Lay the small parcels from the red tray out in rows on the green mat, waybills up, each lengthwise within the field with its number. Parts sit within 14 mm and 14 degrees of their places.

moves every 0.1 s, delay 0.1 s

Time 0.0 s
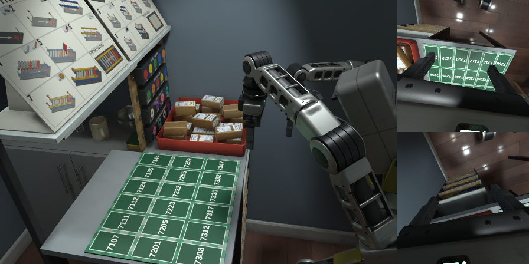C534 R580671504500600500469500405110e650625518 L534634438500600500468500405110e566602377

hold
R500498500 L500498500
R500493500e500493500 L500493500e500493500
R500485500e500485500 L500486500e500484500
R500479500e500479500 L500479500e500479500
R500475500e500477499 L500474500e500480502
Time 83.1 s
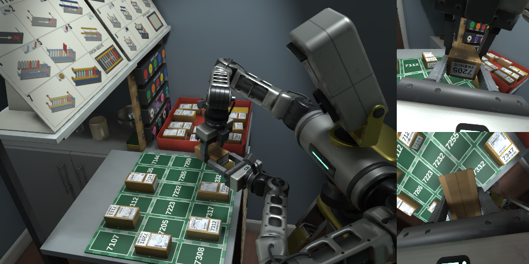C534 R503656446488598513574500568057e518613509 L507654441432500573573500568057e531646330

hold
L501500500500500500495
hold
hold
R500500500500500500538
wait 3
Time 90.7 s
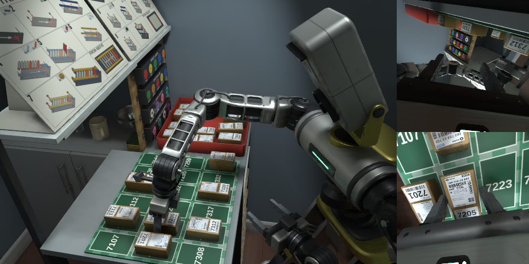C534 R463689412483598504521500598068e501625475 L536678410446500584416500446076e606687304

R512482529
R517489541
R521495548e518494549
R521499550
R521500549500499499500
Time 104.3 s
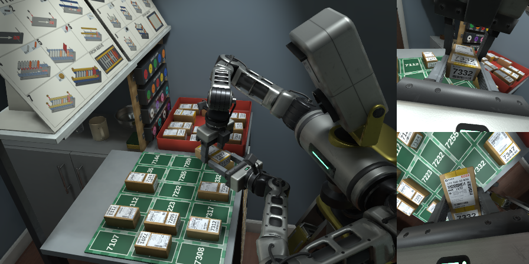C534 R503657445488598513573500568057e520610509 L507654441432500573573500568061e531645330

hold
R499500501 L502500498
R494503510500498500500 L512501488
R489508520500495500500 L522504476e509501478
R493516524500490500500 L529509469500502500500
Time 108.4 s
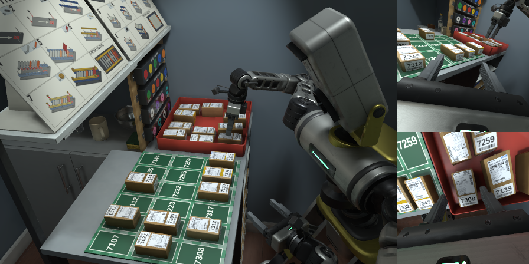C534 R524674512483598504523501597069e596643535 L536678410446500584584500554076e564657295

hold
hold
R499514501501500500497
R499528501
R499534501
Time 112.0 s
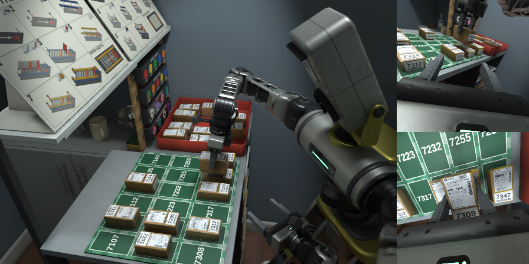C534 R504674456483598504522499598052e533629526 L536678410446500584584500554076e564657295

R487500445
R489501444
R490501444
R490500444e474493447
R490500444e479495445
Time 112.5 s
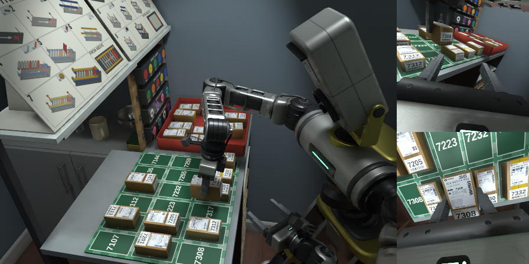C534 R497674426483598504522499597052e509627498 L536678410446500584584500554076e564657295

R491500444e484496445
R492501444499499500500
R493503445
R493510449
R494518455
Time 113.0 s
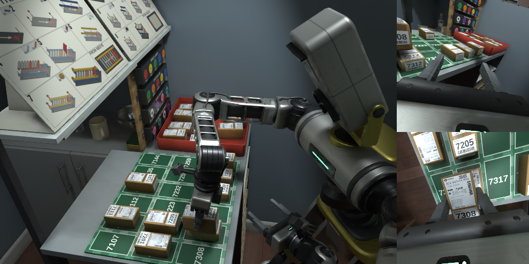C534 R492676396484599504522500598052e501625469 L536678410446500584584500554076e564657295

R496528471
R497533486
R498526497
R499513500
R500505500
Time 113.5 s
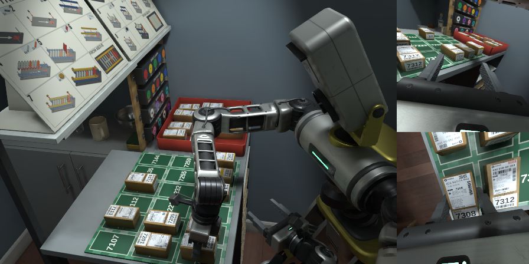C534 R491689385483599504521500598052e500632455 L536678410446500584584500554076e564657295

hold
hold
R500501500500500499510
R500501500500500499507
hold
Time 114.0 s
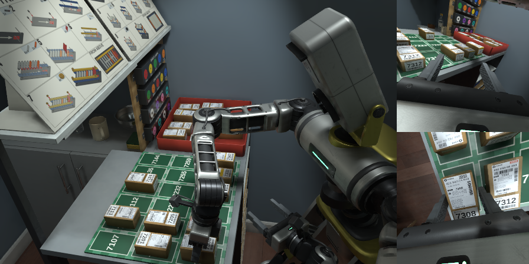C534 R491690385483598504522500598062e501632455 L536678410446500584584500554076e564657295

hold
R500491501
R500475501
R500468504
R501473511
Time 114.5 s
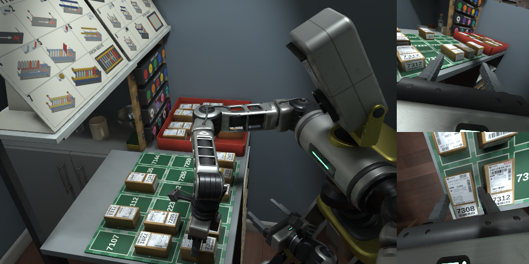C534 R491683385483599504522500598059e501630455 L536678410446500584584500554076e564657295

R502482524500499501515
R503490540
R504495551
R504499555501499500500
R505500555
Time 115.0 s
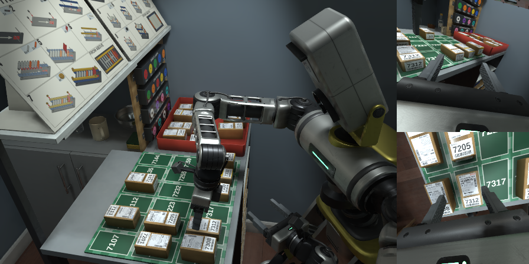C534 R492676404482598503520500598074e501626471 L536678410446500584584500554076e564657295

R506500554500499500500
R506500554500499500500
R507501554501498501500
R508501554
R508500553e535501551
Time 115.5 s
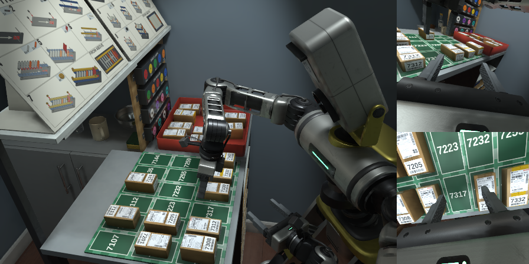C534 R496676434480598503517500598074e510628501 L536678410446500584584500554076e564657295

R509500553500499500500
R510500553
R511500553501499501500
R512500553501498501500
R513500553
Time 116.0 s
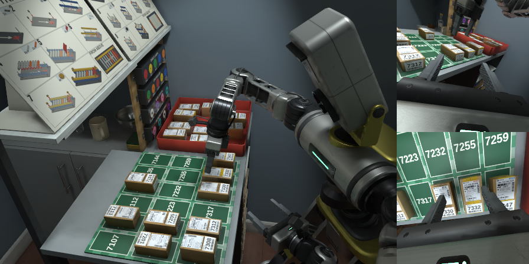C534 R502676463479598503515500599074e534630526 L536678410446500584584500554076e564657295

R514500552501499500500
R514500552501499501500
R515500552500499501500e568509510
R517500552500499501500e567512504
R518499552e560511497
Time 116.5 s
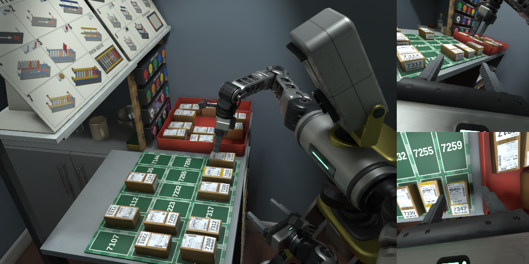C534 R510676491478597502513501599074e570634538 L536678410446500584584500554076e564657295

R518500551501499500500e554510493
R518500551501498500500
R519500551501498501500
R520500551
R518500547e528507488
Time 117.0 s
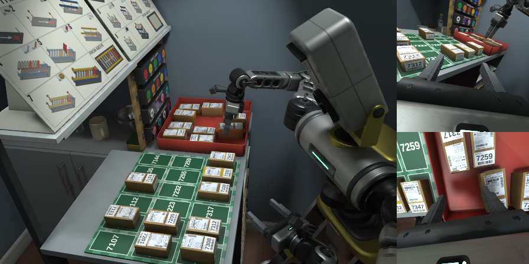C534 R520676518476597502510500599074e599639534 L536678410446500584584500554076e564657295

R516500541500499500500e520508490
R511500529
R505500513
R501500502501500500500
hold
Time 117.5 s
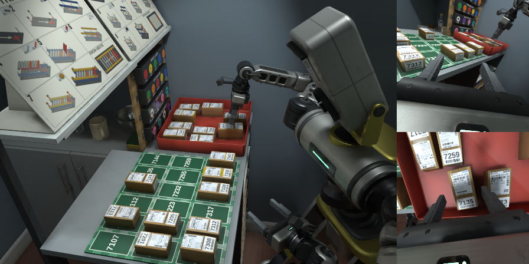C534 R527676534476597502509501600074e609642529 L536678410446500584584500554076e564657295

hold
R498513500
R497527500
R497533500e503506498
R498532500e503508498
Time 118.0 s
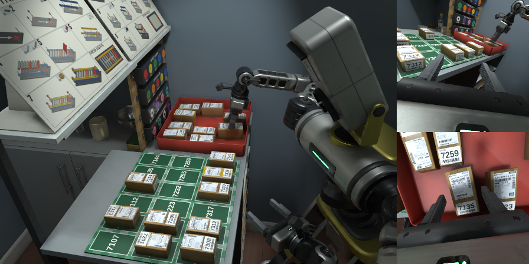C534 R526683534476597502510500600074e610642529 L536678410446500584584500554076e564657295

R498521500
R499510501
hold
hold
hold
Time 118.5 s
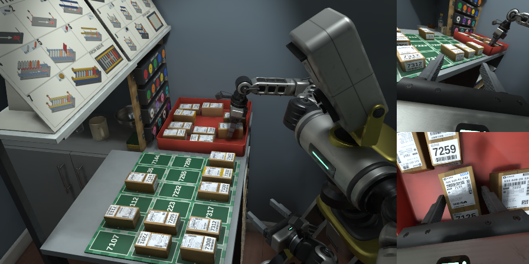C534 R525691534476597502510500600074e610644529 L536678410446500584584500554076e564657295

R500500500500500500477
hold
hold
hold
R500490500
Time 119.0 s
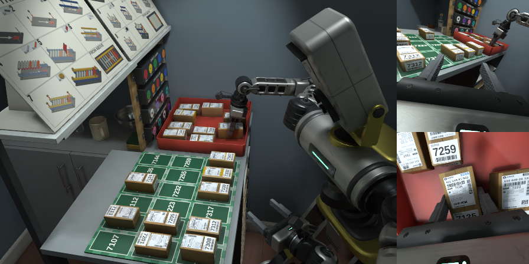C534 R525691534476597502510500600056e610644529 L536678410446500584584500554076e564657295

R500474499500500500494
R500462499e496496503
R500460499
R499470499
R499486500500499500500
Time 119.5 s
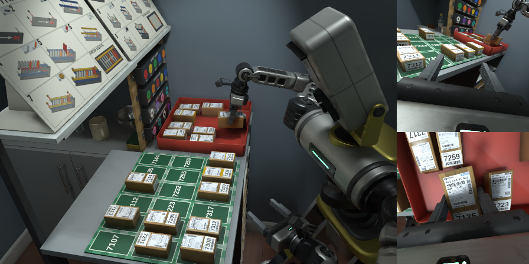C534 R525676533476597502510500600056e608642530 L536678410446500584584500554076e564657295

hold
R500500500
hold
R493500495500501500500
R480500486
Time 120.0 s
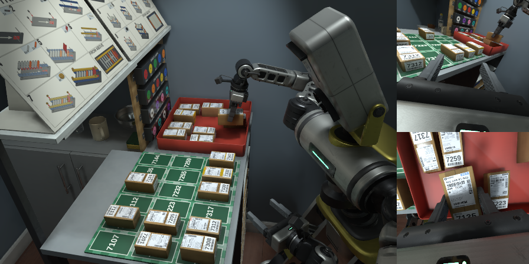C534 R525674533476597502509500600056e607641530 L536678410446500584584500554076e564657295

R467501477500501500500e468495514
R460501472500502500500e457495515
R458501470500502500500e452493513
R457500469500502500500e450491510
R457501469500502500500e446492505
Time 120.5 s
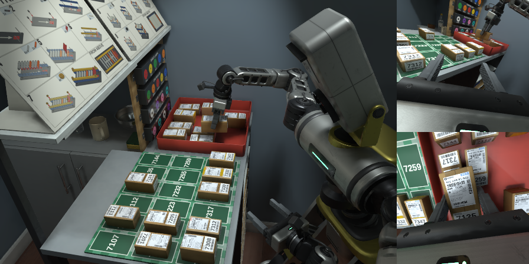C534 R506674520477597503512500599056e589638537 L536678410446500584584500554076e564657295

R457501469500502501500
R457500469500502501500
R458501470500503500500
R457500470
R457500469500502501500
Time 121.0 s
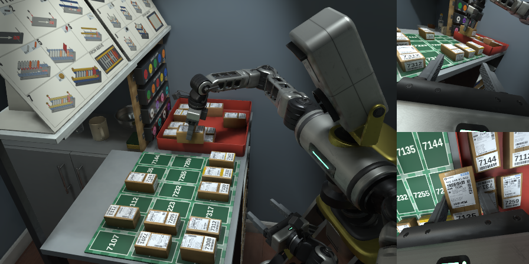C534 R482675504477597504517500599056e560633537 L536678410446500584584500554076e564657295

R457500469500502501500
R457501470500502501500
R457501470500502501500
R458502470500502500500
R460507471e464496470
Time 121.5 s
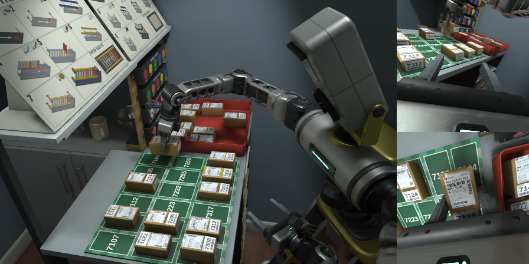C534 R458676487477597505521500598056e533631526 L536678410446500584584500554076e564657295

R464515474
R473523482500500501500
R486531491
R495529498
R499519500
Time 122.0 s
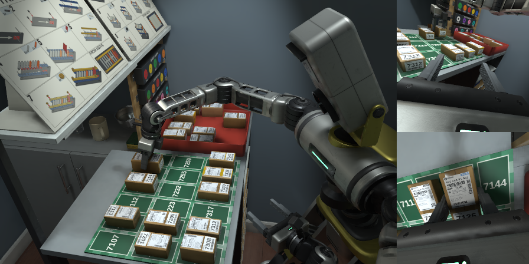C534 R444687477477597505521500598056e518632513 L536678410446500584584500554076e564657295

R500508500
hold
hold
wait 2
R500500500500500500510
R500500500500500500507
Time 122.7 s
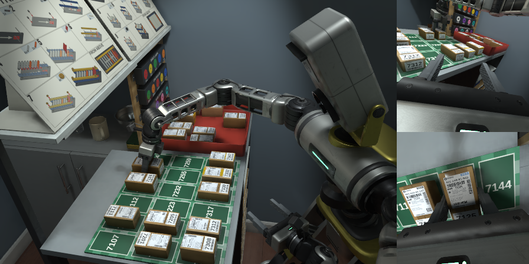C534 R444691477476597505521500598056e518634513 L536678410446500584584500554076e564657295

hold
hold
R505492499500500500508
R515477497
R523467500
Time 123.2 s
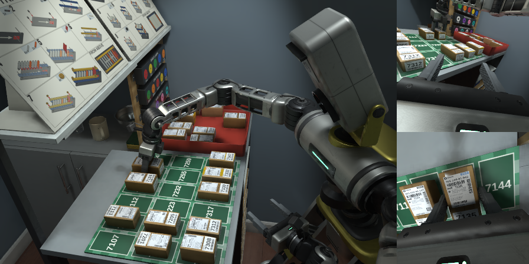C534 R445690477476597505521500598071e518634513 L536678410446500584584500554076e564657295

R526467507500500501500
R526474520
R525484536500500501500
R523494547
R520501552501499501500
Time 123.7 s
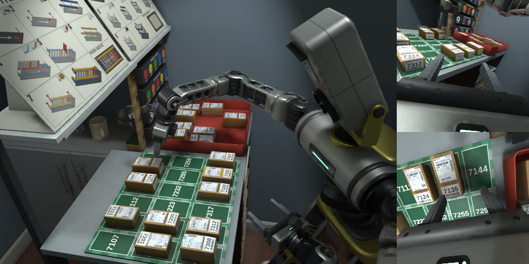C534 R458675485474597505521500598071e530631524 L536678410446500584584500554076e564657295

R517504553501499501500
R515505554500500501500
R513505555500500501500
R511504555501499502500
R509504555
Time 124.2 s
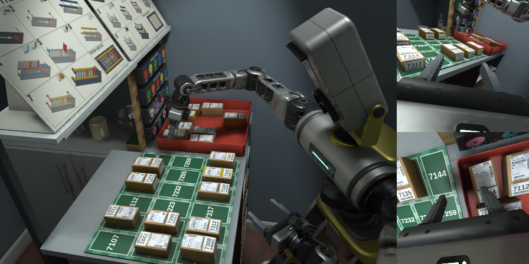C534 R468677514472596505520500598071e550632534 L536678410446500584584500554076e564657295

R508505556500500501500
R506504552500500501500
R505503546
R504503532501500501500
R502501515
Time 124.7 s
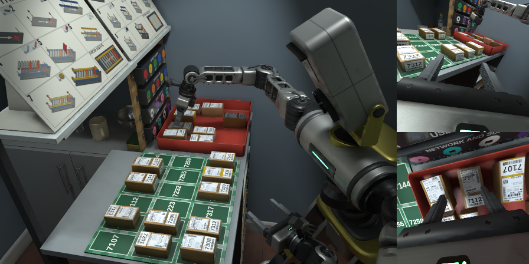C534 R472679542470595505519500598071e560633537 L536678410446500584584500554076e564657295

hold
hold
hold
R498514499500500500503
R496527499
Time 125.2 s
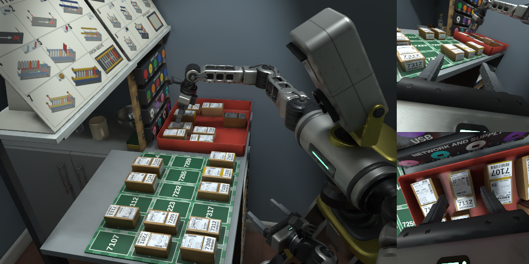C534 R472679546470595506519500598071e561633537 L536678410446500584584500554076e564657295

R496534500
R497532500
R498522500
R499510500
R500503500
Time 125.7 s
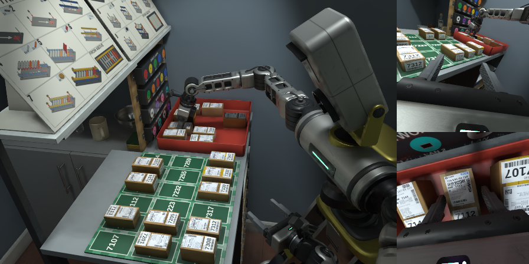C534 R471694546470595506519500598074e559633537 L536678410446500584584500554076e564657295

hold
R500500500
R500500500500500500478
hold
hold
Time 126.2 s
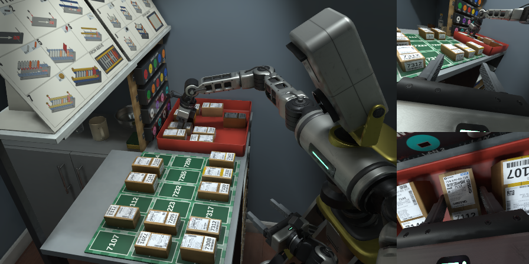C534 R471695546469595506519500598058e559633537 L536678410446500584584500554076e564657295

hold
R500497500
R500482500500500500493
R500466500500500500504
R500460499
R500463499
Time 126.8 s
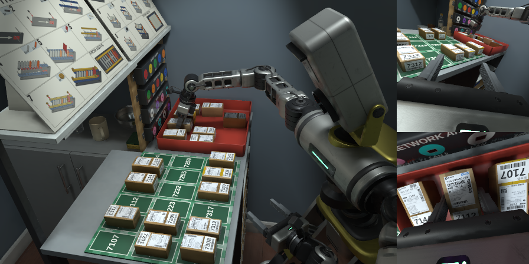C534 R471687546470595506519500598058e559633537 L536678410446500584584500554076e564657295

R500478499
R500492500
hold
hold
R497501481
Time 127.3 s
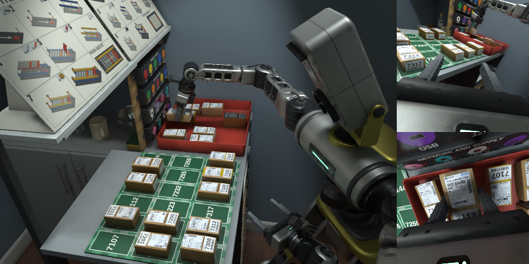C534 R471677546470595506519500598058e559632537 L536678410446500584584500554076e564657295

R495501462
R494501451
R494501447
R493501444
R492501444
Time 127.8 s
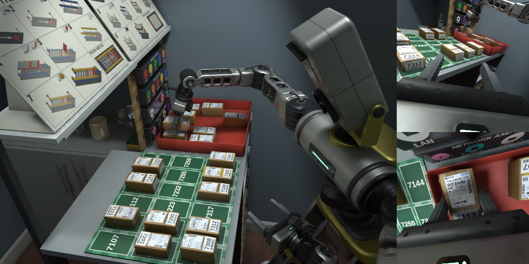C534 R468678526469595507519499598058e555632536 L536678410446500584584500554076e564657295

R490501444499501500500
R488501445
R486501445
R485501446e462500480
R483500446e461499475
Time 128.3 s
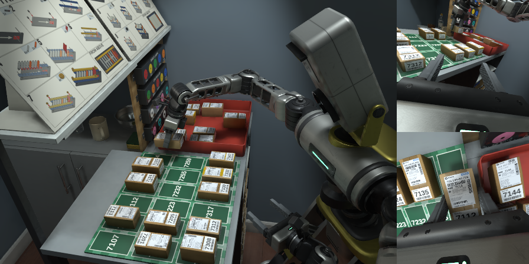C534 R462678496469595506520500598058e540634530 L536678410446500584584500554076e564657295

R480500447e460499471
R479501448500500500500
R478501449
R476500449
R475501449
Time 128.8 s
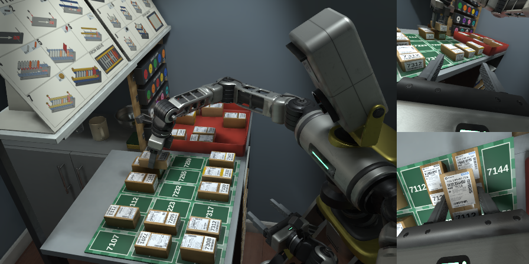C534 R451679467470595507521500598058e519634514 L536678410446500584584500554076e564657295

R474502450
R475504453
R479509461
R484515471
R491527485
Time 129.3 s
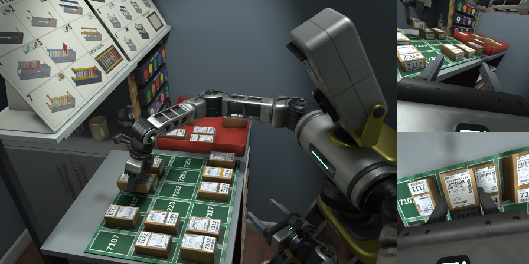C534 R438681442470595507521500598058e504635489 L536678410446500584584500554076e564657295

R497534496
R500528501500501500500
R500514501
R500504499
R500501500
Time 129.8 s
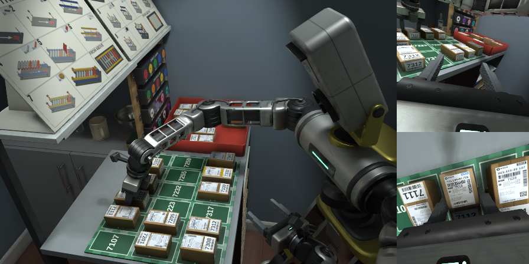C534 R435694438470595507521500598058e503640485 L536678410446500584584500554076e564657295

hold
hold
R500500501500500500510
R500500501500500500507
hold
hold
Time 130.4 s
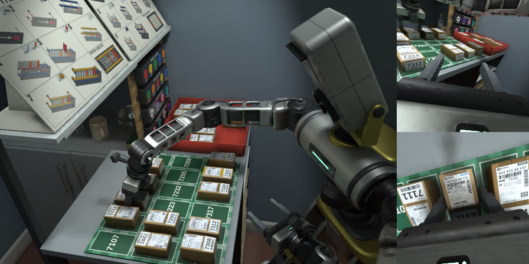C534 R435694438470595507521500598067e503641485 L536678410446500584584500554076e564657295

R500491500
R500475500
R502465502
R505466508
R510474520500499500504
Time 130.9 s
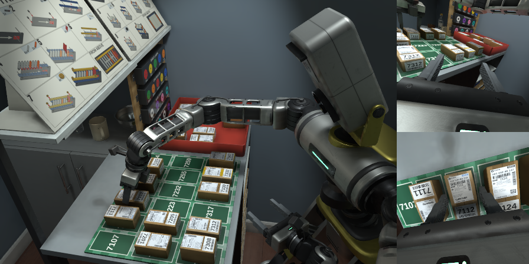C534 R435685438470595507521500598065e503637486 L536678410446500584584500554076e564657295

R517482534
R521489544500499500500
R523495547500498500500
R523499548
R522500549500499500500
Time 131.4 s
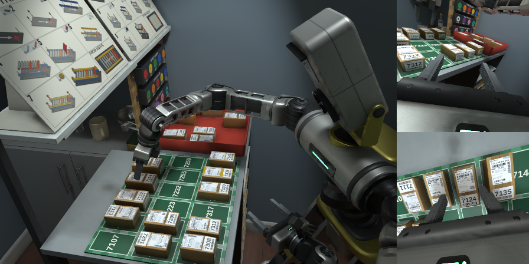C534 R445676457469595506519500598069e512634504 L536678410446500584584500554076e564657295

R521499549500499500500
R520499549500498500500
R518499550
R517499551500499500500
R516499551
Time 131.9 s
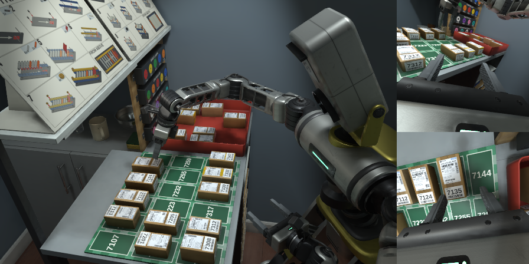C534 R456676483468595505516500599069e530634524 L536678410446500584584500554076e564657295

R515499551501498500500
R514499551
R513499552500499500500
R511499549500499500500
R509499542
